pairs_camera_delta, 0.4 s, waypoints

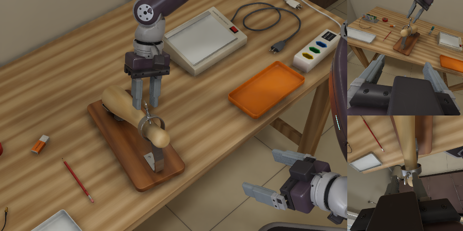R -68 -33 1147, -7 90 43, 88 -15 45, 34. L 182 114 956, -67 -15 73, 65 -59 48, 94. Camera 1083, -1 -66 -75

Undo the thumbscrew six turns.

R: position x=+0 y=+1 z=+0 rotation rx=+0.0 ry=-0.2 rz=-0.1 grip=-30 | L: position x=+0 y=+0 z=+1 rotation rx=+0.0 ry=-0.1 rz=+0.0
